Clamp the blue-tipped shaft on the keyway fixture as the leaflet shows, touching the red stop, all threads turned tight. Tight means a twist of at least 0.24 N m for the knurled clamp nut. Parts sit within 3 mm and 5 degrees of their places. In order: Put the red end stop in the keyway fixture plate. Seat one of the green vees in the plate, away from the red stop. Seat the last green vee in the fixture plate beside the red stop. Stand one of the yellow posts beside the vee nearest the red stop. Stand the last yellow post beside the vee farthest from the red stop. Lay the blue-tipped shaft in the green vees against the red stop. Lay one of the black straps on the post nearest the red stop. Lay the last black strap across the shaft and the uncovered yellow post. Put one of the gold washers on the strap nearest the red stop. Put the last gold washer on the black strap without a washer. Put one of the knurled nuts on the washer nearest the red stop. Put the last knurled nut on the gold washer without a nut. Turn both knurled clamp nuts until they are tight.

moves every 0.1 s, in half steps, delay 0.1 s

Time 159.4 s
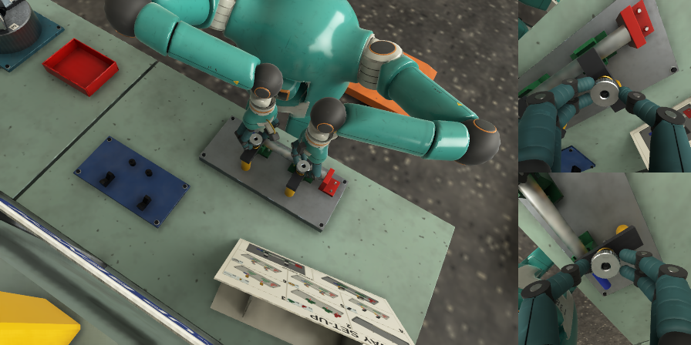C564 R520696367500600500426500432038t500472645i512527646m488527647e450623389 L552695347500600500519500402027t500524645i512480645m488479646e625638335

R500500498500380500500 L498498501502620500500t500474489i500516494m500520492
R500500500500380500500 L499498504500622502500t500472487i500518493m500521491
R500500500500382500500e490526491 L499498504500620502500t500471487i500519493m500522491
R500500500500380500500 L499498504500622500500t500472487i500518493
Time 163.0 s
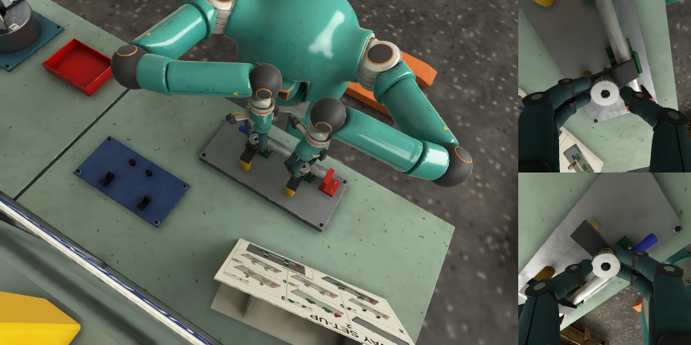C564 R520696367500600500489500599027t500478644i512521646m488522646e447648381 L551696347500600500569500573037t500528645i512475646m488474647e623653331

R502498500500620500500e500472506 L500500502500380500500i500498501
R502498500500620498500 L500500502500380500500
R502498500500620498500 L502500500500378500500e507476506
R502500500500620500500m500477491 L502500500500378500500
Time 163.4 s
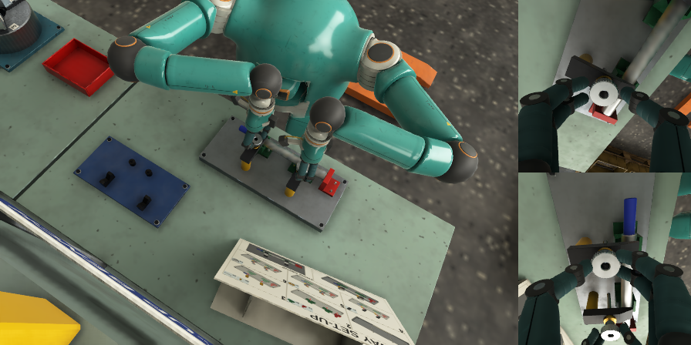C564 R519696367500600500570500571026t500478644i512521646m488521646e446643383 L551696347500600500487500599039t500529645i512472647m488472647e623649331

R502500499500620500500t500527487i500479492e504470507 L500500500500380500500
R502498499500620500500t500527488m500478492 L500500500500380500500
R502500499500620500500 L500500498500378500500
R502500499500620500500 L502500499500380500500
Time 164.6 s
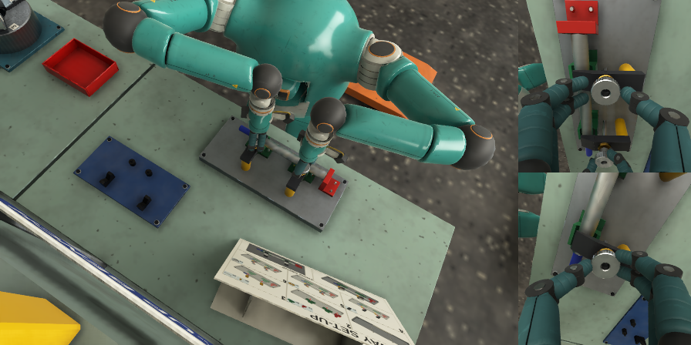C564 R520696367500600500473500404027t500478645i512521646m488521646e449625388 L552696347500600500466500406039t500529645i512472647m488472647e625639334

R500500498500622500500 L500500500500380500500
R500500498500620500500e511468513 L500502500500380500500e500482506
R500500500500620500500 L500500500500378500500
R500500500500612500500 L500498500500386500500
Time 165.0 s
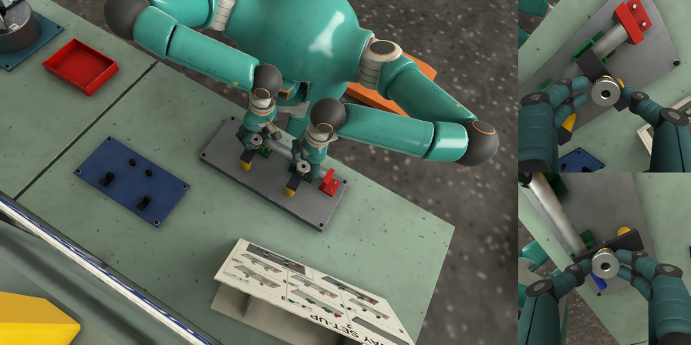C564 R520696367500600500408500460027t500478645i512521646m488521646e451619391 L551696347500600500551500414039t500529645i512472647m488472647e625636336

R500500500502572500500t500526489 L500500500500428500500
L500500500500472500500
R500500500500504500500
hold
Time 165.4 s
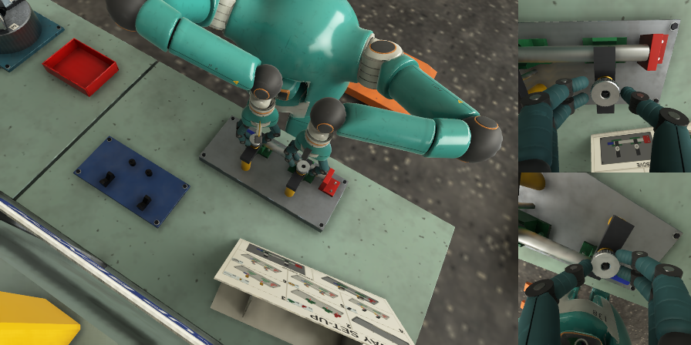C564 R520696366500600500400500502027t500478645i512521646m488521646e452617392 L551696347500600500583500444039t500529645i512472647m488472647e625635336

hold
R500500500500494500500t500520492i500486495m500484495 L500500500500506500500t500496500i500505500m500504500
R500500502500490500500t500507498i500495499m500495499 L500500500500510500500t500495500m500505500
R500500500500488500500t500499500i500501500m500501500 L500500500500512500500i500505500m500505500
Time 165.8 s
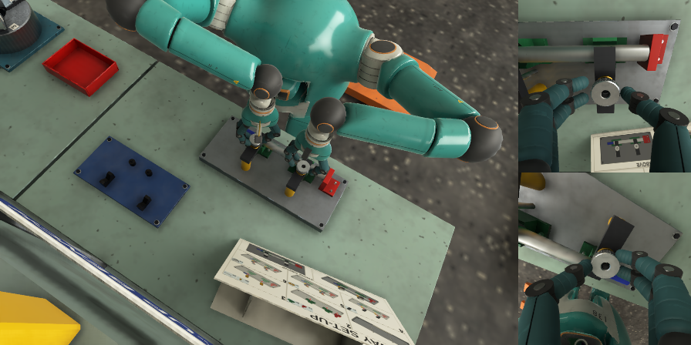C564 R520696367500600500400500499027t500477645i512521646m488522646e452617392 L551696347500600500582500442036t500527645i512474647m488474647e625635336

R500500500500482500500t500498500i500502500m500502500 L500500500500520500500t500501500i500505500m500505500
R500500500500444500500t500497500i500503500m500503500e497510495 L500500500500556500500t500492497i500506498m500505498
R498500500500404500500t500497500i500503500m500503500 L500502500500596500500t500480493i500514495m500513495
R498500500500384500500 L500502500500618500500t500469486i500521491m500521491e497512495
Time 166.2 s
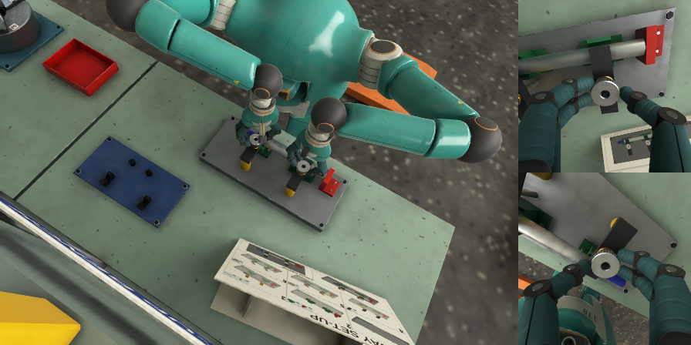C564 R520696367500600500405500470033t500474645i512524646m488524647e451620391 L552696347500600500561500421029t500525645i512480646m488479646e625637335

R498500500500380500500i500502500m500502500 L498500500500622500500m500521492
R500500500500378500500 L498500501500622500500t500470486i500521492m500521492
R500502500500380500500t500499500i500501500m500501500e490530489 L498500501502620500500t500470485i500522491m500522491e497512495
R500500500500380500500i500501500m500501500 L500498502502622500500t500470486
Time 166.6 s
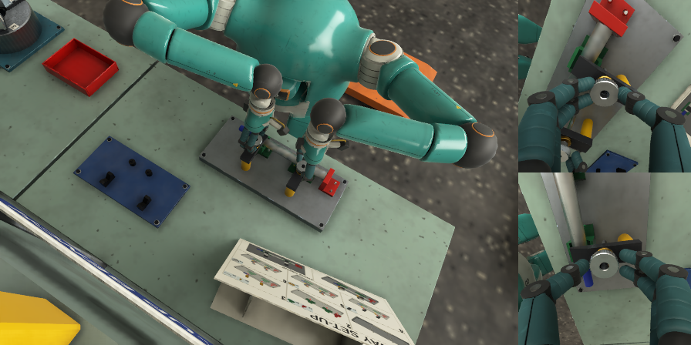C564 R520696366500600500463500407037t500472645i512526646m488527647e449627388 L552696346500600500477500403026t500523644i512480646m488479646e625640334

R500498500500382500500i500501500 L499498504500620500500t500471486
R500498500500380500500e494526490 L499500504500622500500
R500500500500380500500 L499498504502622500500
R500500500500378500500 L499498504502622500500
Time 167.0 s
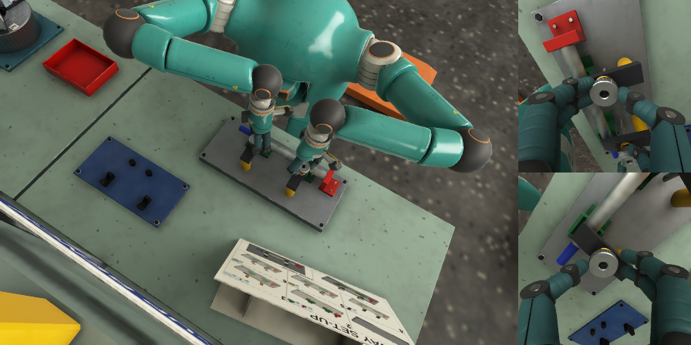C564 R520696366500600500547500412039t500472645i512527646m488527647e447632386 L552696346500600500410500456026t500523644i512480646m488479646e624643333

R500502502500380500500e496526493 L499500504500622502500e501514496
R500500500500380500500 L501498504500622502500
R500500502500378500500i500501500 L501498504500622500500
R500500500500380500500e500522494 L501498502502622499500e497514495
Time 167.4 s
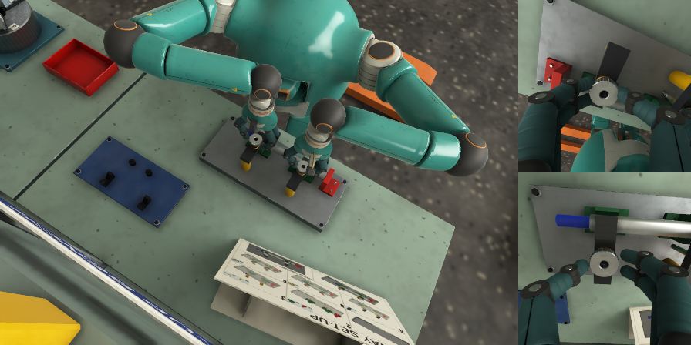C564 R520696366500600500598500481039t500471645i512527646m488527647e446639384 L551696346500600499410500543026t500523644i512480646m488479646e624647332

R500500500500382500500 L501498502502622500500
R502498500498380500500t500499500 L501498502500622500500
R501502502500378500500 L501498502500622500500e495512497
R500500502500378502500e500520494 L502498500500622500500
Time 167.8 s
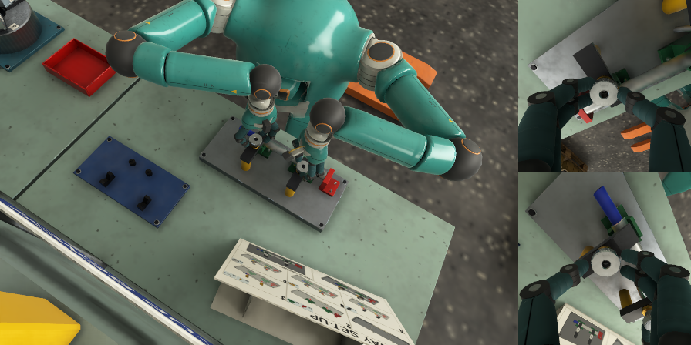C564 R520696366501600500577500564040t500471645i512528646m488527647e446644382 L551696347500600499476501597026t500523644i512480646m488479646e623650331

R500500500500380502500 L502498500502622500500
R500500500500380500500 L502498500502622500500t500474488i500520492m500520492
R500500498500380500500e499520496 L500498500500620500500t500475489i500519493m500519493
R500500500500380500500 L500498500500620500500t500478491i500516494m500516494
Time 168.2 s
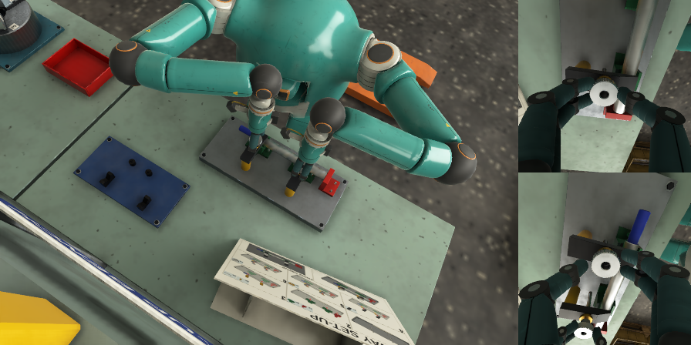C564 R520696366500600500500500600040t500471645i512528646m488527647e447648381 L551696347500600500560500580026t500523644i512480646m488479646e622654330

R502500500500380500500 L500498500500622500500t500479492e497512497
R500500500500380500500 L500498498500622500500i500515494
R498500500498388500500e503518497 L500498498500612500500m500516495
R500500500498430500500 L498498500500572500500
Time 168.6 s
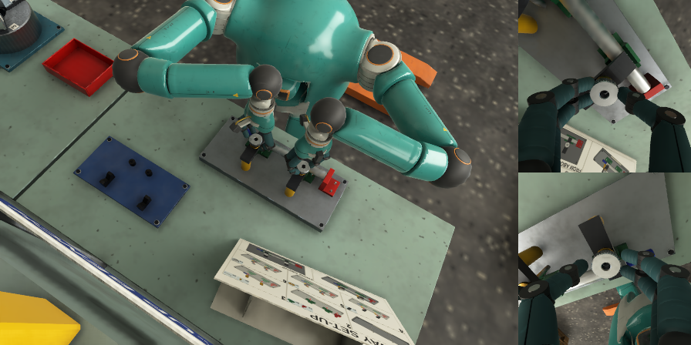C564 R520696366500600500423500564040t500471645i512528646m488527647e447653380 L552696347500600500600500504027t500523644i512480646m488479646e622657330

R500502500500472500500 L498498500t500476490i500518493m500518493
Lt500473488i500520492m500520492
R500500500 Lt500470486i500522491m500523491
R500500500500502500500t500503500i500496500m500496500 Lt500477491i500517494m500517494
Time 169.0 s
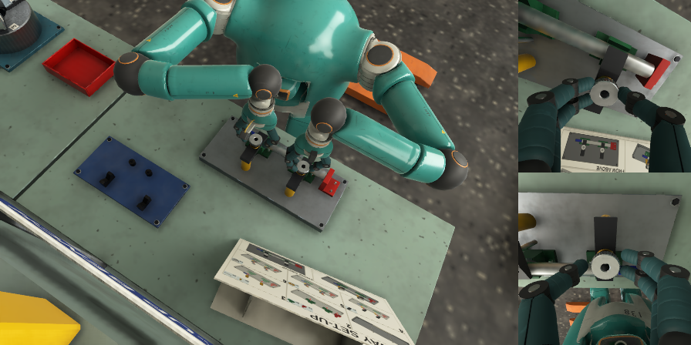C564 R520696366500600500411500545040t500471645i512528646m488527647e447653380 L552696347500600500598500482026t500523645i512480646m488479646e621658330

R500500500500506500500t500504500m500495500 L498498500500496500500t500492497i500506498m500506498
R500500500500510500500i500496500m500495500 L498498500500490500500t500501500i500499500m500499500
R500500500500512500500t500504500i500496500m500495500 L498498500500488500500t500502500i500498500m500498500
R500500500500520500500t500504501i500496501m500499500 L500500500500480500500t500503500i500496500m500497500
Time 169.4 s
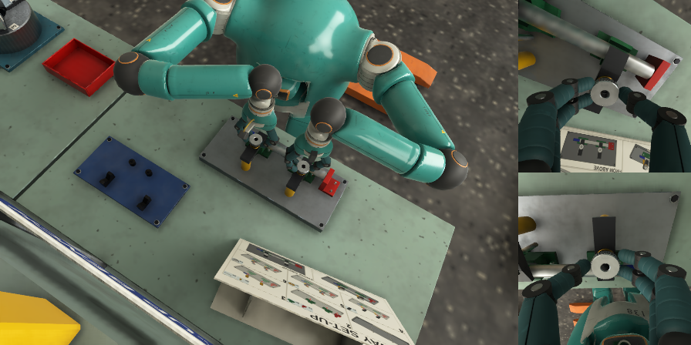C564 R520696366500600500414500551032t500475645i512524646m488524647e447653380 L551696347500600500599500487031t500526645i512479646m488478646e621657330

R500500500500556500500t500499500i500499500m500499499 L500500500500442500500m500497500
R500500500500596500500t500510497i500493498m500490497e497480505 L500500500500402500500
R500500500500616500500t500519492i500486495m500482494 L498500500500384500500i500497500m500497500
R500500500500620500500t500521491i500485494m500481493 L500500500500380500500i500497500e505480503
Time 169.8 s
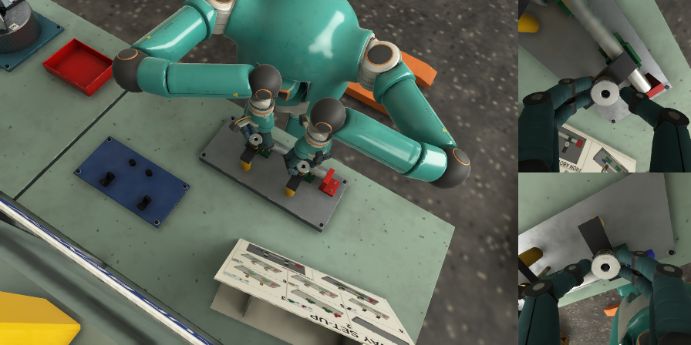C564 R520696366500600500457500590028t500477645i512521646m488523647e447650381 L551696347500600500589500546036t500528645i512476646m488475646e622655330

R502498500500622500500t500521491i500484494m500480493 L500500500500378500500
R502498500500620498500t500523490i500483493m500479492e500474506 L502500499500380500500
R502498499500620498500t500526488i500481492m500476491 L502500499500380500500t500501501i500499501m500499501
R504498499500620500500t500527488i500479492m500475491 L502500500500378500500i500499501e505478505
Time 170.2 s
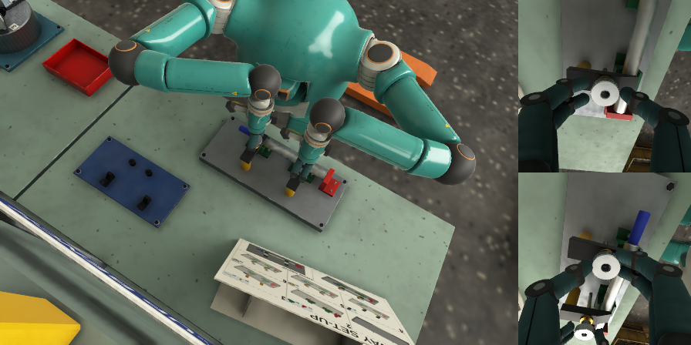C564 R519697367500600500543499591027t500478644i512520646m488522646e446645382 L551696347500600500521500598038t500528645i512473646m488473646e623652331

R505498497500622500500i500480492 L500500500500378500500
R505498497498620500500 L500500500500380500500
R503498497498620500500t500526488m500476491e504470507 L502502500500380500500
R503498495500620500500 L502500499500380500500
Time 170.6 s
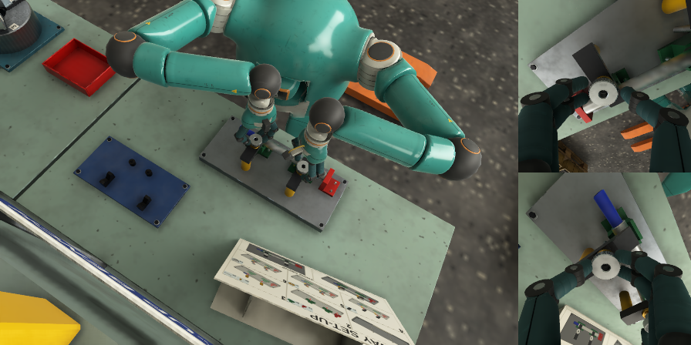C564 R519697367500600500597500525026t500478644i512520646m488522646e446640383 L551696347500600500437500578040t500529646i512472647m488472647e623648332

R503498495500622500500 L500500498500378500500e505480505
R501498494498620500500 L500500498500380500500
R501498494498620500500i500482493m500477491 L500500498500380500500
R501498494500622500500e504472509 L500502500500378500500e502496500
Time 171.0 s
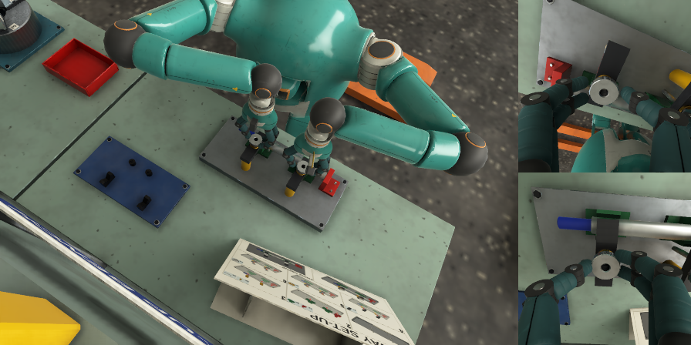C564 R520697367500600500581500441026t500478644i512520646m488522646e447635385 L552696347500600500400500500040t500529646i512472647m488472647e624645333

R500498494500622500500 L500500500498378500500e501480504
R500498494500620500500 L500500500500380498500
R500498494500622500500 L499496498500380500500
R497498495500622500500 L500504498500380500500e505488505
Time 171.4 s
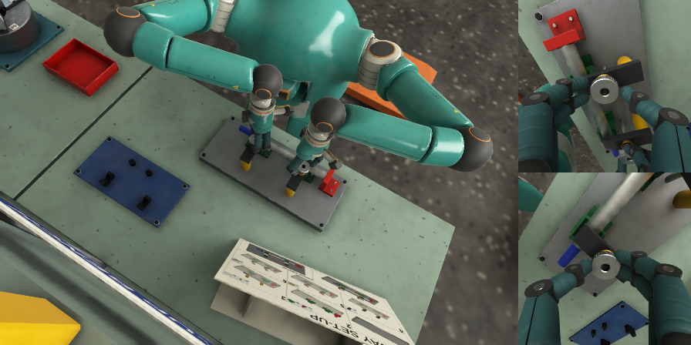C564 R520697367500600501505500400026t500477644i512520645m488522646e448629387 L551696347500600500437500422040t500529646i512472647m488472647e625641334

R497498495500622502500 L500500498498378500500
R497498497500620502500 L500500500500378498500
R497498497500622500500e509466515 L500500502500378500500e500482506
R496498499500622500500 L498500500500378500500
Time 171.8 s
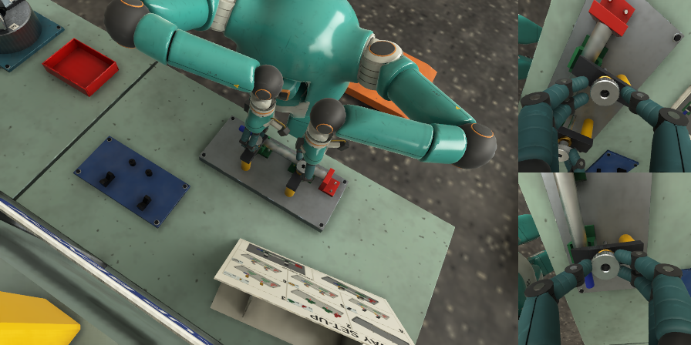C564 R520697366500600500425501433026t500477644i512520645m488522646e450623389 L552696347500600500521500402040t500529646i512472647m488472647e625638335

R498498500500620500500 L500500500500380500500
R498500501500612500500 L500500500500388500500
R498498501500570500500e507476512 L500500502500430500500
R500498502500526500500 L500500502500474500500
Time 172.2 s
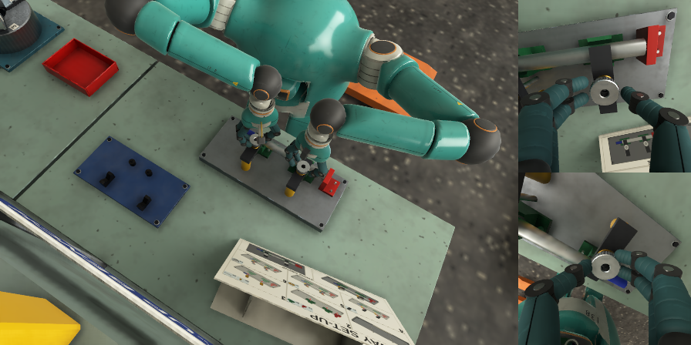C564 R520697366501600500400501501026t500477644i512520645m488522646e452617392 L551696347500600500581500442040t500529646i512472647m488472647e625636336

hold
hold
R500498502500496500500t500520492i500486495m500482494 L500500500500504500500t500495500i500505500m500505500
R500498502500490500500t500507498i500495499m500494499 L500500500500510500500m500506500e498496501
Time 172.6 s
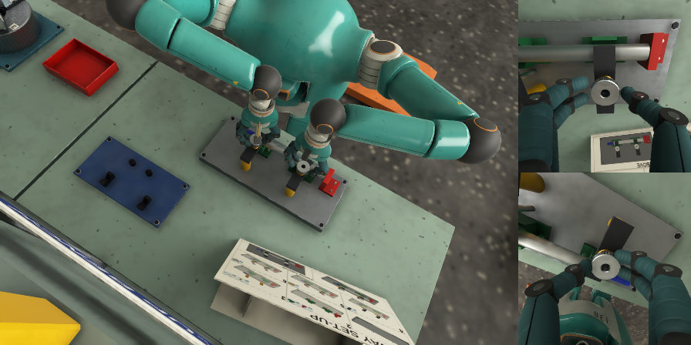C564 R520697366501600500400501502026t500477644i512520645m488522646e452617392 L551696347500600500582500443038t500528646i512473647m488473647e625636336

R500498502500486500500t500499500i500501500m500501500 L500500500500512500500t500495500i500505500e501494502
R500500502500480500500t500498500i500502500m500502500 L500498500500520500500t500497499i500502499m500502499
R500500502500446500500t500497500i500503500m500503500 L500500502500556500500t500487495i500509497m500509497
R498500500500408500500i500503500m500503500 L500498500500596500500t500477490i500516494m500516494
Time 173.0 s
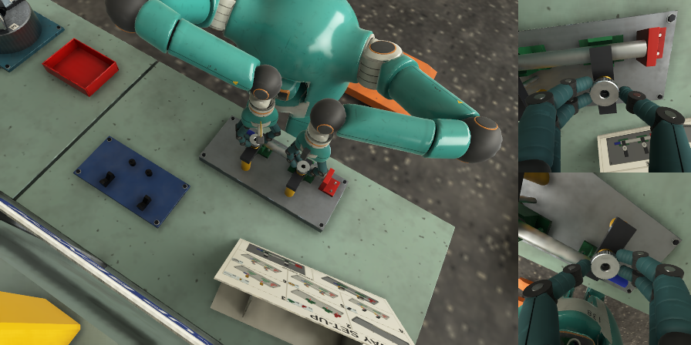C564 R520697366500600500402500481032t500474645i512523646m488524647e451619391 L552696347500600500568500426030t500525645i512478646m488478646e625636336

R498500500500390500500t500498500e493526488 L498500500500616500500t500471486i500520492m500521492
R498500500500388500500t500499500i500502500m500502500 L498500501500620500500t500473488i500518493
R500500500500384500500 L498498501500622500500t500478491i500515495m500517494
R500502500500386500500 L498498501502622500500t500475489i500518494m500519493e501510496
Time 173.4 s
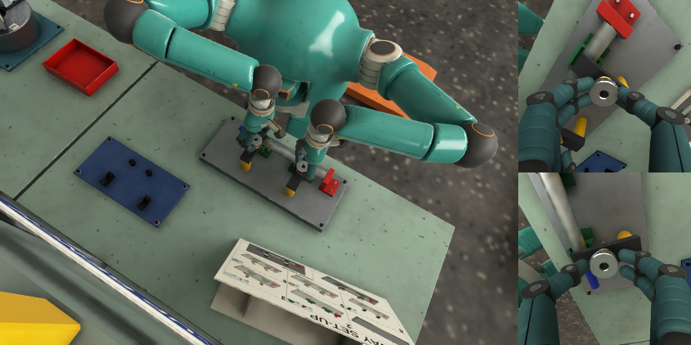C564 R520697366500600500448500415037t500472645i512525646m488527647e449625388 L552696346500600500488500401027t500523645i512480645m488479646e625640334

R500500500498386500500e496524491 L498498501502622500500t500471486i500520492m500522491
R500498500498384500500 L500498502500622502500t500470486i500522492m500523491
R500498500500384500500 L499498504500622502500
R500500500500388500500e498522491 L499498504500620500500i500521492
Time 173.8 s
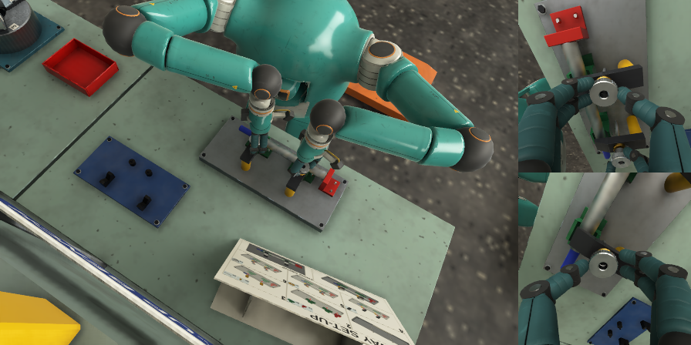C564 R520696366500600500529500404037t500472645i512525646m488527647e448631386 L552696346500600500415500447026t500523644i512480645m488479646e625642333

R498500500500386500500t500501500 L500498502500620500500t500471486m500522491
R500500500500386500500 L500498502500622500500e499514496
R500502500500386500500t500502500 L500498502500622500500
R500500500498386500500t500501500i500501500 L501498502502622500500
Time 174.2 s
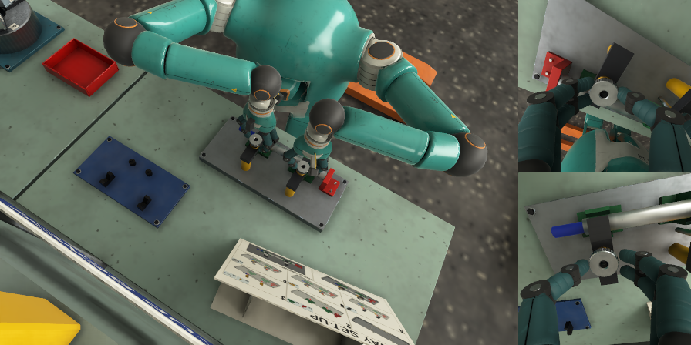C564 R520696366500600500590500457037t500473645i512525646m488527647e447636385 L551696346500600500405501532026t500523644i512480646m488479646e624646332

R500500500500384500500 L501498502502622500500t500472487i500520492e499510498
R500500500500384502500e500522492 L502498500500622500500t500475489i500517494m500519493
R502500500500386502500t500499500i500501500m500501500 L502498500500620502500t500472487i500520492m500522491
R502498500500386500500t500498500i500501500 L502498500500620500500t500475489i500517494m500519493
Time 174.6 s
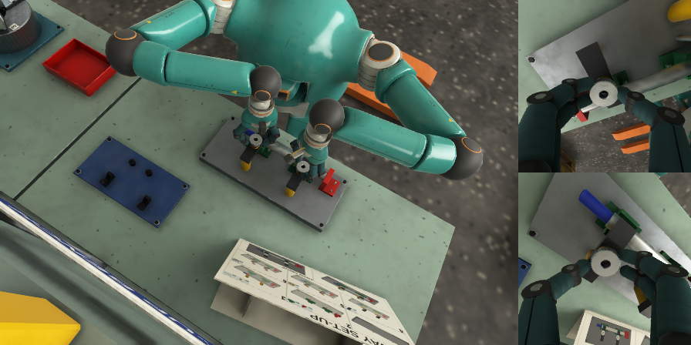C564 R520697366500600500592500539037t500473645i512526646m488527647e447642383 L551696347500600500466500594027t500523644i512480646m488479646e623649332

R500500500500386500500e499520496 L502498499500622500500t500472487i500520492m500522491
R500502500500386500500 L500498498502620500500t500475489i500518493m500519493
R500500500500386500500i500501501 L500498498502620500500t500472487i500520492m500522491
R500502500500386500500e499520496 L500498498500620500500e495512497
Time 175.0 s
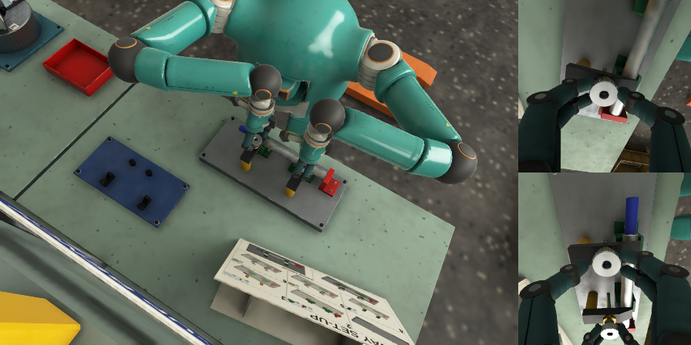C564 R520697366500600500532500595039t500471645i512527646m488528647e447647382 L552697347500600500551500586027t500523644i512480645m488479646e623653331

R500500500498386500500i500501500 L500498498500622500500
R500500500500386500500 L500498498500622500500
R500500500500386500500 L499498498500622500500
R500500500500392500500e503514497 L499498498500612500500e495512497
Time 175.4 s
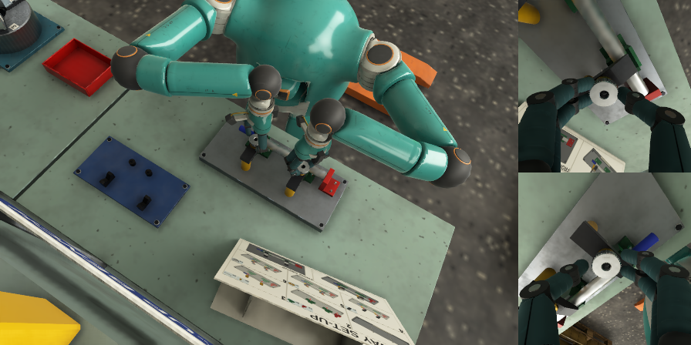C564 R520697366500600500451500587040t500471645i512528646m488528647e447651380 L552697347500600500599500514026t500523644i512480645m488479646e622657330

R500500500500432500500 L499498498500572500500
R500500500500476500500
L497498497500504500500
hold
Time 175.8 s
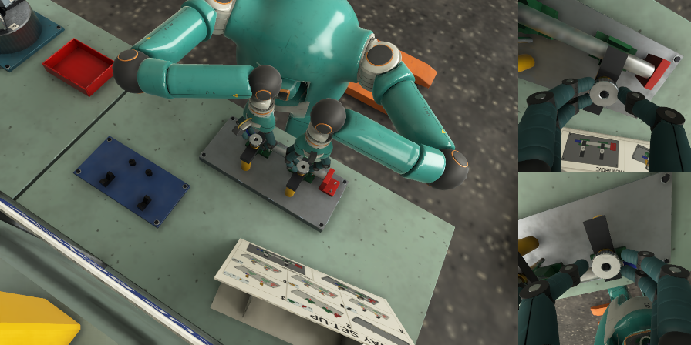C564 R520697366500600500427500569040t500471645i512528646m488528647e447652380 L552697347500600500598500482026t500523644i512480645m488479646e622658330

R498500500500500500500 L500500500500500500500
hold
hold
hold
R500500500500504500500t500502500i500498500m500497500 L498498500500494500500t500476489i500517493m500519493
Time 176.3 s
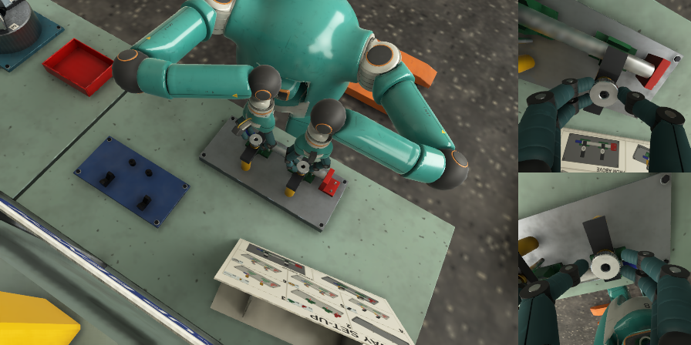C564 R520697366500600500427500569040t500471645i512528646m488528647e447652380 L552697347500600500598500482026t500523644i512480645m488479646e622658330

R500500500500510500500t500504500i500495500m500495500 L497498497500490500500t500489497i500507498m500508498
R500500500500512500500m500495500 L497498497500488500500t500501500i500499500m500499500
R500500500500520500500t500504500i500495500m500495500 L498498500500480500500t500502500i500498500m500498500
R500500498500556500500t500504501i500495501m500494500 L498498500500442500500t500502500i500497500m500497500
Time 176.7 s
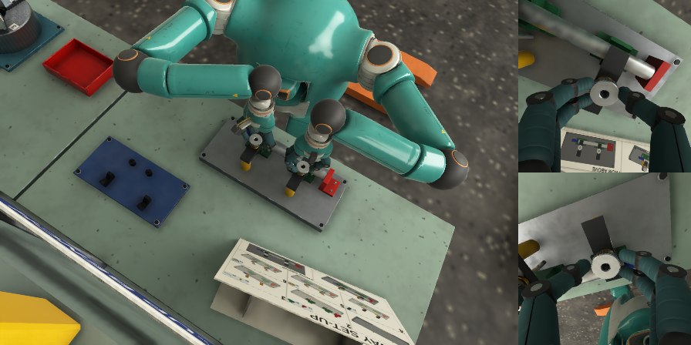C564 R520697366500600500432500574033t500475645i512524646m488524647e447652380 L552697347500600500599500489030t500525645i512479646m488478646e622657330

R500500498500594500500t500499500i500496500m500500499 L498498500500404500500t500502500i500497500m500497500
R500500500500614500500t500505499i500496499m500494498e499476506 L500500500500384500500
R502500500500618500500t500518493i500486495m500483494 L502500500500380498500t500500499
R502500499500620500500t500530486i500478490m500474490 L500500498500378498500e505478503
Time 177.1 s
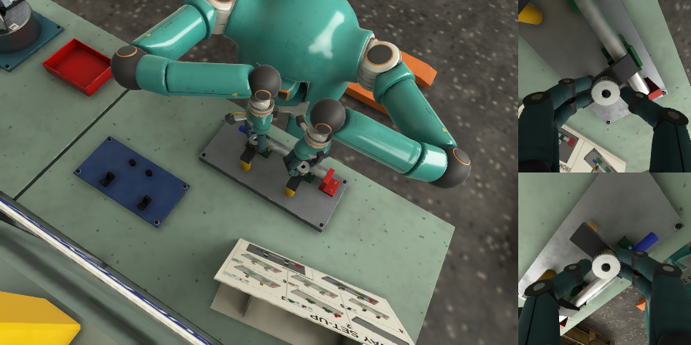C564 R519697366500600500494500600029t500476645i512521647m488524647e446648381 L551696347500600500583500555035t500528645i512476646m488475646e622655330

R502500499500620500500t500532484i500474489m500472489 L500500498500378500500i500498500m500498500
R504498499498620500500t500532484i500474489m500471489 L502500500498378500500t500501500
R505498497498618500500t500531484m500471488e498472508 L502500500500380500500t500500501
R505498495499618498500 L502500500500378500500t500501501i500498500
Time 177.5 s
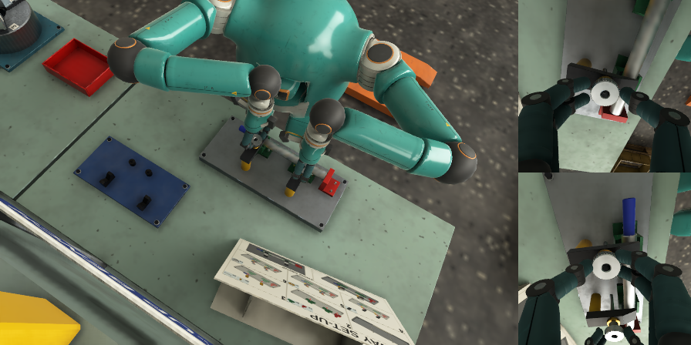C564 R519697367500600500573500569026t500478645i512520646m488522646e446643383 L551696347500600500509500600037t500528644i512474646m488473646e623651331

R503498495500620500500 L500500498500378500500i500498501e505478505
R504498493500620500500 L500502498500380500500m500499500
R504498493498620500500 L500500498500380500500
R502498492498618500500e502470509 L502502500500380500500
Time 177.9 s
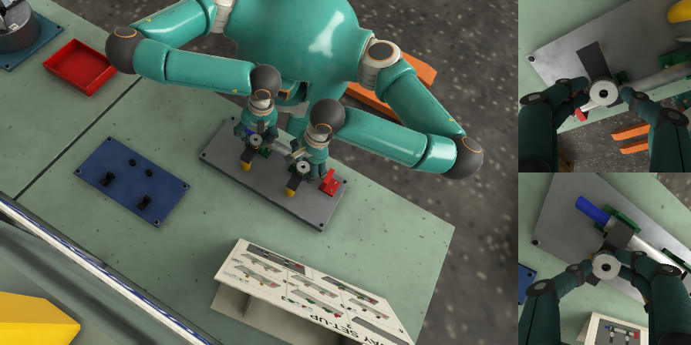C564 R519697367500600501599500489026t500478645i512520646m488522646e447638384 L551696347500600500429500570039t500528645i512472647m488473646e624647332

R502498492498614500500e504470507 L500500498500378500500
R500498492500590500500e503478505 L500500498500380500500
R500498492500564500500e503484505 L500500498500380498500e501488502
R498498491498552500500 L500502498500378498500e499484504
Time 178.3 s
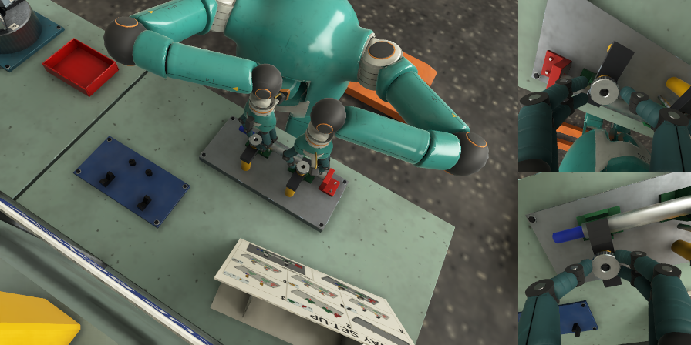C564 R520697367500600501567501426026t500478645i512519646m488522646e447634385 L552696347500600500401500489040t500529645i512472647m488472646e625644333

R498498491498548500500 L500502500500378500500
R498498493500546500500 L498498500498380500500
R498498493500548500500 L500502498500378498500
R498498493500548502500 L499500498500378500500e502482507
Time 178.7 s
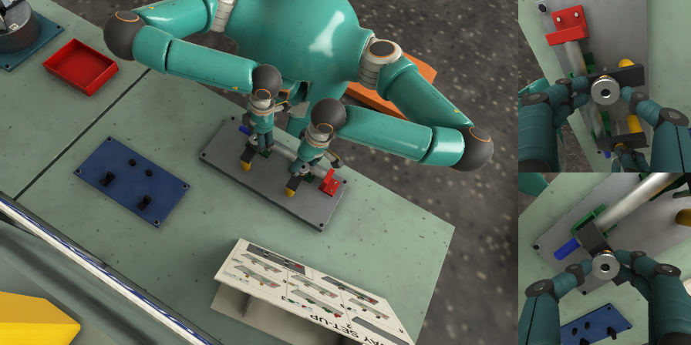C564 R520697367501600501537500407026t500478645i512519646m488522646e448632386 L552696347500600500446500416040t500529645i512472647m488472646e625641334

R498498493498546501500 L499500498500378500500
R498498493498546500500i500477490m500473489 L500500500500378500500
R496498493500546500500 L500500500500378500500
R495498495500546500500e502484507 L500502500500380498500e499482506
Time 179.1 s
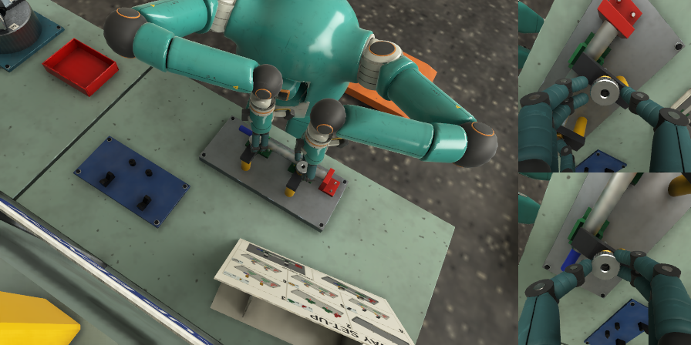C564 R520697367501600500504500400026t500478645i512519646m488522646e448630387 L552696347500600500532500405040t500529645i512472647m488472646e625638335

R497498495500548502500 L498500500500388498500
R497498495500548500500 L498500500500428500500
R497500495500546500500 L500502498500474500500
R495498497500546500500 L500500498
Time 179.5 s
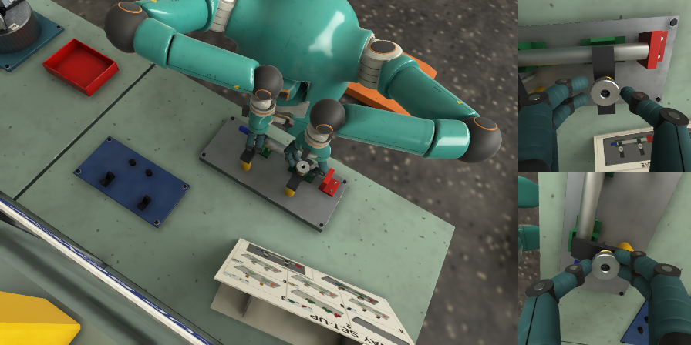C564 R520697367501600500470501405026t500478645i512519646m488522646e449627388 L552696347500600500583500444040t500529645i512472647m488472646e625635336

R497498497500546502500
R497500497500546502500
R497500497500548500500e504482507
R497498497500548500500
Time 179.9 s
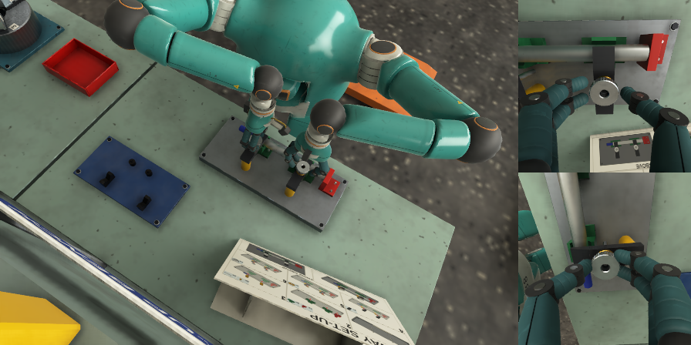C564 R520697367500600500440500420026t500478645i512519646m488522646e450624388 L552696347500600500583500444040t500529645i512472647m488472646e625635336

R496498499500546500500
R496500499500546500500
R496500499500546500500
R496498499500546500500
